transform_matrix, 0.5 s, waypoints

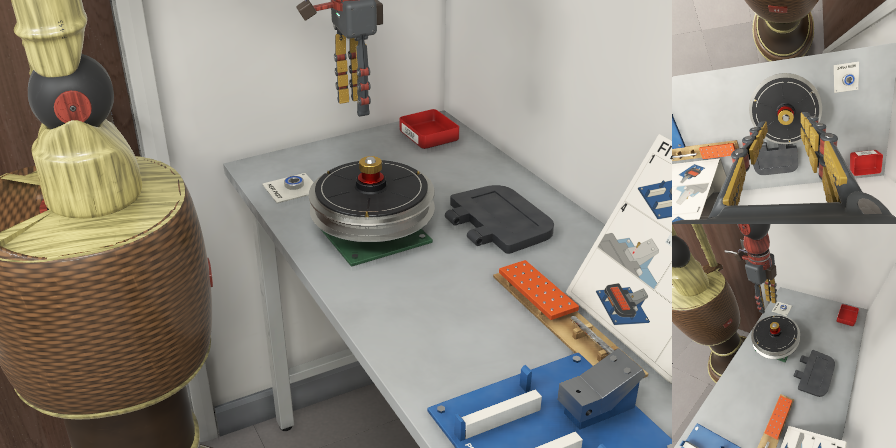R 496 38 288, -1 -1 -100, -10 100 0, 55. Base. Camera 192 -1284 874, 16 83 -53, 97 -22 -5
matrix: -0.995 -0.099 -0.006 0.496 -0.099 0.995 -0.005 0.038 0.007 -0.005 -1.000 0.288; gripper: 0.055
base: 0.000 0.000 0.000

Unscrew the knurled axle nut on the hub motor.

matrix: -0.960 0.279 -0.007 0.519 0.279 0.960 -0.001 0.043 0.006 -0.002 -1.000 0.187
